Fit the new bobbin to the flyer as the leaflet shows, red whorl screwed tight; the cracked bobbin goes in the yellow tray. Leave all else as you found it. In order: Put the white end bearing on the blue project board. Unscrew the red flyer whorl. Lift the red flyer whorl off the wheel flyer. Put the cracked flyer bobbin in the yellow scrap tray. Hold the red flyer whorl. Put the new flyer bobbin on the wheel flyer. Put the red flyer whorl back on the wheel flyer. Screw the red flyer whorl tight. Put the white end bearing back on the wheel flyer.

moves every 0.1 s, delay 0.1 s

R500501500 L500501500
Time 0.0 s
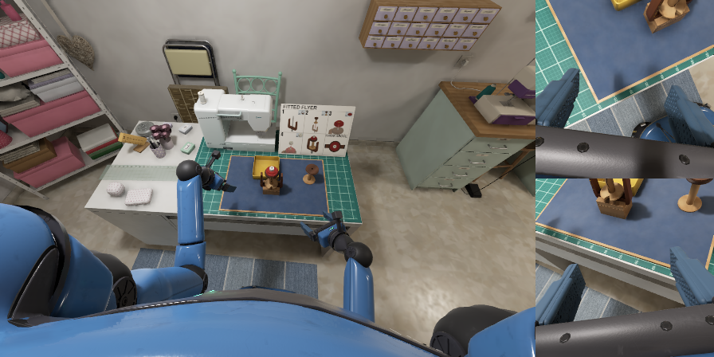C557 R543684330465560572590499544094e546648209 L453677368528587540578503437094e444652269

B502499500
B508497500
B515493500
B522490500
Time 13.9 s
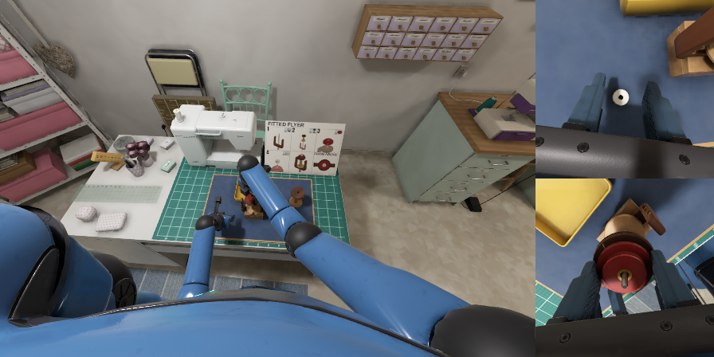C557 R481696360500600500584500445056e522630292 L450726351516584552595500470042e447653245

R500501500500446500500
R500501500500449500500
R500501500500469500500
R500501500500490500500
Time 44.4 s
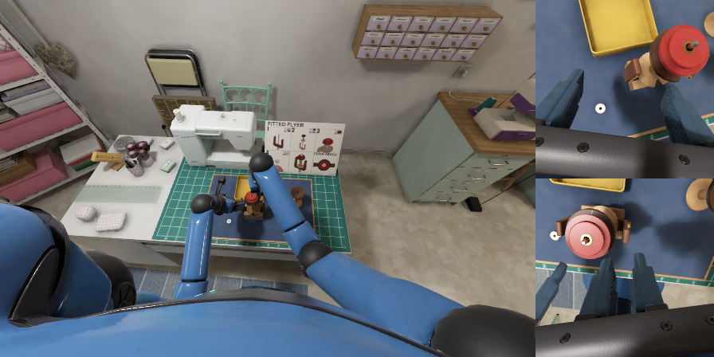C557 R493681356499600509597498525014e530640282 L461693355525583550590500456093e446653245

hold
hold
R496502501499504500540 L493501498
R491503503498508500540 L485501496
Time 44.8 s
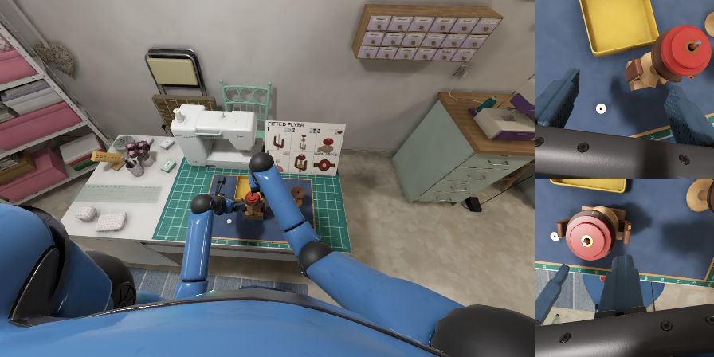C557 R493682356499600509597498524000e531640281 L461693354525583550590500456094e446653245

R486503505497511500540 L483501496
R483504505497514501540 L486501498
R482504506497515501540 L492501499
R483504506496514501540
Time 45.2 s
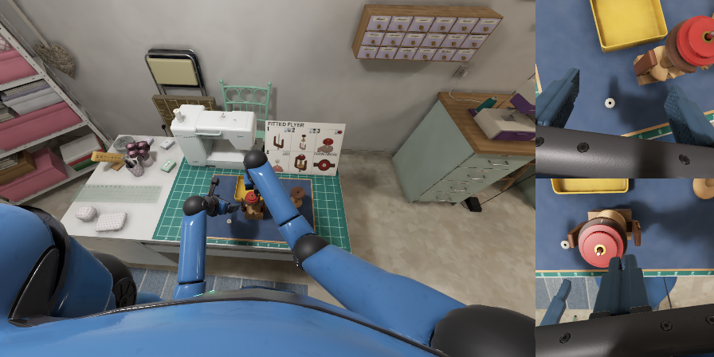C557 R488682358500600506599499511004e527636286 L455693353525583550590500456094e447653244

R487503504497511501540
R492502502498507500540
R496502501499504500500
hold
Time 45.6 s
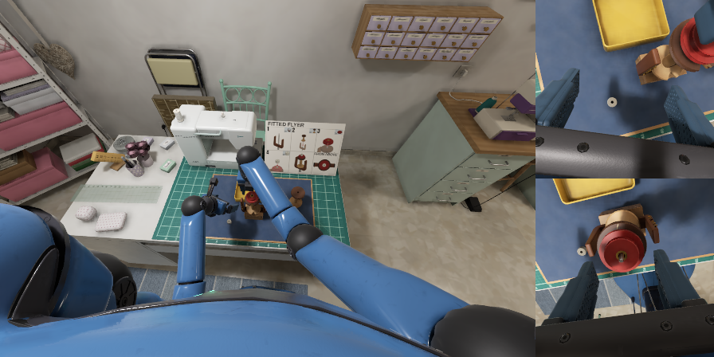C557 R481684360500600500600500491069e522631291 L454693353525583550590500456094e447653244

hold
R500500500
R500503500500500500488
R499514500
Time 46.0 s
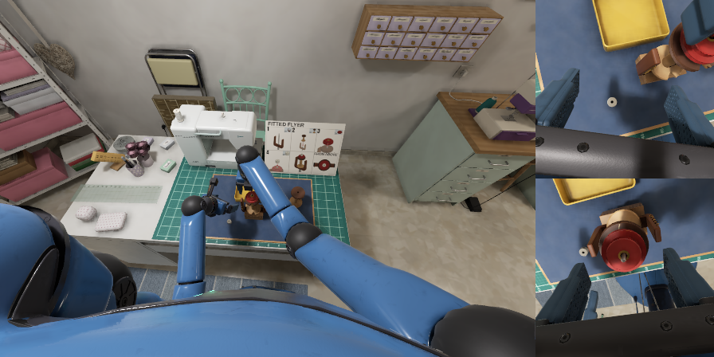C557 R481684360500600500599500489080e522631291 L454693353525583550590500456094e447653244

R499524501
R499525501
R500521500
R500513499
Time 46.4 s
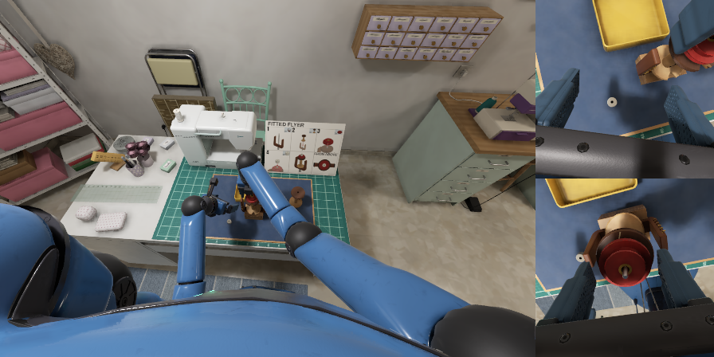C557 R481693360500600500599500489068e522630292 L454693353525583550590500456094e447653244

hold
hold
R500501500500500500460
R500501501500500500460
R500501501500500500460
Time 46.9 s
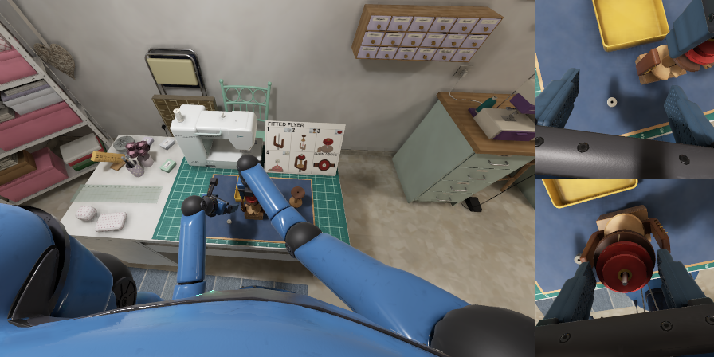C557 R481695360500600500599500489068e522630292 L454693353525583550590500456094e447653244

R500501500
R500501500500500500460
R500501500500500500490
R500501500500500500490
R500501500500500500490
hold
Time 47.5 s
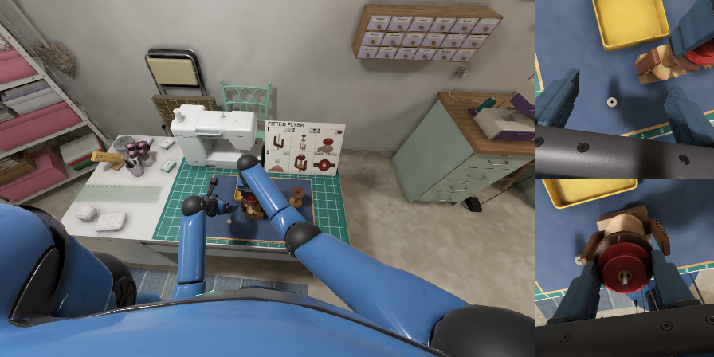C557 R481695360500600500599500489056e522630292 L454693353525583550590500456094e447653244

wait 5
R500501500500477500500
R500500500500458500500
R500498500500469500500
R500496500
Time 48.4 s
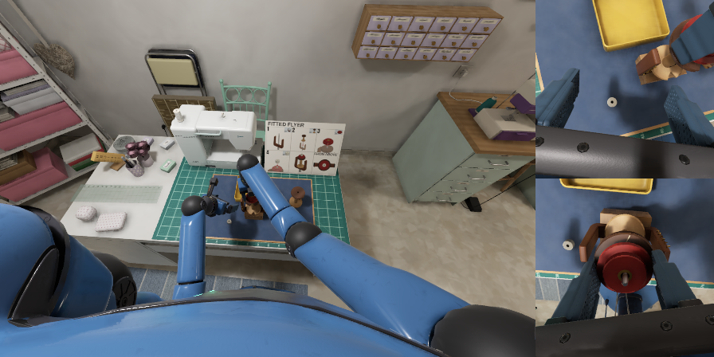C557 R481695360500600500597500526057e522630292 L454693353525583550590500456094e447653244

R500496500500498500500
hold
hold
R499502500
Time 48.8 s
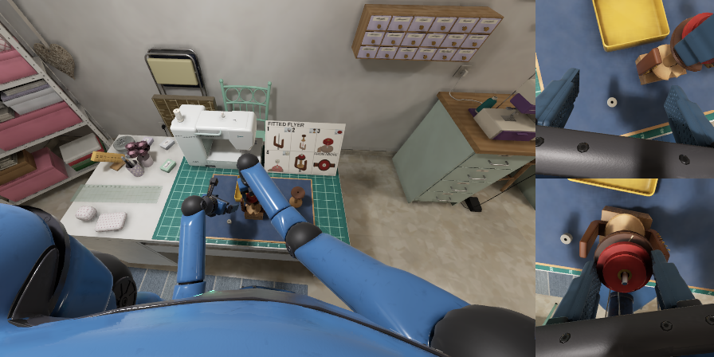C557 R481694360500600500595500530056e522630291 L454693353525583550590500456094e447653244

R500505499500500500510
R500505499
R500503500
hold
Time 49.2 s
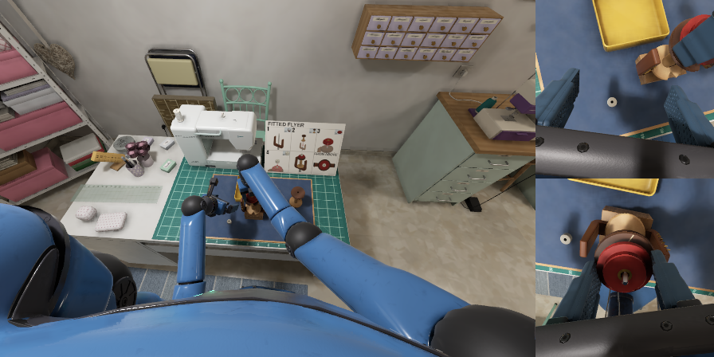C557 R481695360500600500595500530056e522630292 L454693353525583550590500456094e447653244

hold
hold
R500501500500504500500
R500501500500523500500
